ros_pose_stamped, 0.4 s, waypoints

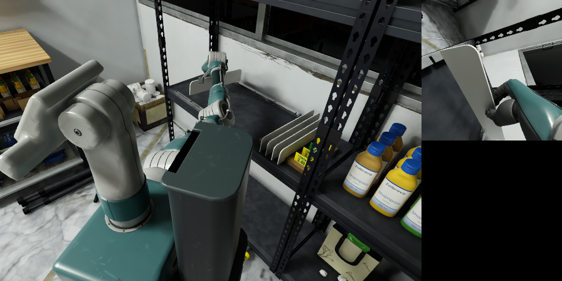R 197 -950 763, -23 -55 -81, 87 -48 8, 0, tips 15 39 124, 23 54 125, 7 53 125, -10 43 56, -22 42 51. Base. Camera -159 205 1360, 23 -73 -64, -95 -31 1
pose: {position: {x: 0.1966, y: -0.9499, z: 0.7631}, orientation: {x: 0.825, y: 0.471, z: -0.246, w: 0.191}}
gripper: {position: 0.0000}
thumb: {thumb_x: 0.0151, thumb_y: 0.0395, thumb_z: 0.1240}
index: {index_x: 0.0235, index_y: 0.0535, index_z: 0.1250}
middle: {middle_x: 0.0066, middle_y: 0.0533, middle_z: 0.1255}
ring: {ring_x: -0.0098, ring_y: 0.0430, ring_z: 0.0559}
little: {little_x: -0.0218, little_y: 0.0420, little_z: 0.0510}
base: {forward: 0.0000, left: 0.0000, turn_left: 0.000}

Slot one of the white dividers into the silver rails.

pose: {position: {x: 0.2067, y: -0.9584, z: 0.7463}, orientation: {x: 0.825, y: 0.471, z: -0.243, w: 0.195}}
thumb: {thumb_x: 0.0169, thumb_y: 0.0558, thumb_z: 0.1174}
index: {index_x: 0.0221, index_y: 0.0463, index_z: 0.1219}
middle: {middle_x: 0.0057, middle_y: 0.0448, middle_z: 0.1213}
ring: {ring_x: -0.0099, ring_y: 0.0432, ring_z: 0.0557}
little: {little_x: -0.0211, little_y: 0.0412, little_z: 0.0509}
base: {forward: 0.0000, left: 0.0000, turn_left: -0.001}
